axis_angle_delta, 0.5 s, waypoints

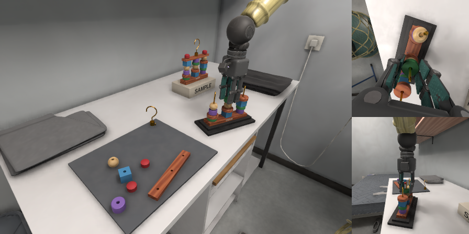R 600 -266 901, -1 0 -100, 82 -57 -1, 34. Camera 457 412 1204, 41 -75 -52, -87 -49 1

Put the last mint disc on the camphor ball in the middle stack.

position: 0.0 0.0 0.0; rotation: 0.40 -0.91 -0.09 0.2; gripper: 4.8
